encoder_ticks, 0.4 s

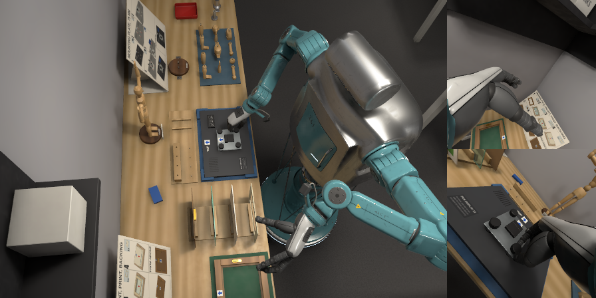R joints -23 48 -21 125 -3 -55 57, 289 -291 53, -2 0 -100, 100 -9 -2, 7, tips 10 31 124, 17 63 125, 7 44 70. L joints -16 120 45 125 65 -72 156, 510 309 609, 79 -37 -49, -37 -92 11, 96, tips 15 12 123, 21 -106 124, 4 -106 125. Torso joints 392. Base. Camera 705 472 1591, -19 -40 -90, -92 38 3
1787,2590,1805,3467,2018,1419,2694,7,10,31,124,17,63,125,7,44,70,1866,3414,2564,3469,2783,1233,3821,96,15,12,123,21,-106,124,4,-106,125,392,0,0,2048

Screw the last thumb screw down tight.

1787,2588,1803,3469,2019,1418,2694,16,17,24,124,14,68,125,7,44,70,1866,3414,2564,3469,2783,1233,3822,96,15,12,123,21,-106,124,4,-106,125,392,0,0,2048
